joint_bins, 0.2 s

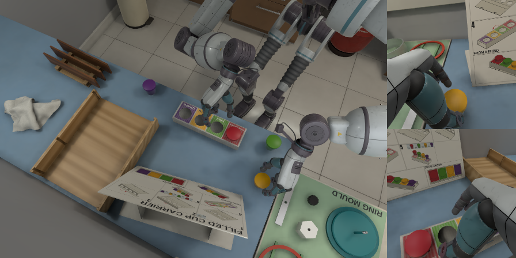R joints 65 19 -49 133 8 -109 86, 598 58 884, 14 38 -91, 93 -36 -1, 46, tips 21 12 153, 22 103 154, 8 55 93. L joints -46 105 56 131 32 -64 125, 653 333 852, 26 -29 -92, -75 -67 0, 39, tips 22 -17 154, 22 -99 155, 9 -54 93. Torso joints 378. Camera 957 284 1735, -28 -29 -92, -69 72 -1

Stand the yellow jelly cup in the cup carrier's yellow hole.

123 144 144 135 138 132 125 98 128 128 128 128 128 128 128 128 128 126 130 127 126 126 129 130 72 128 126 128 128 131 128 128 128 128 128
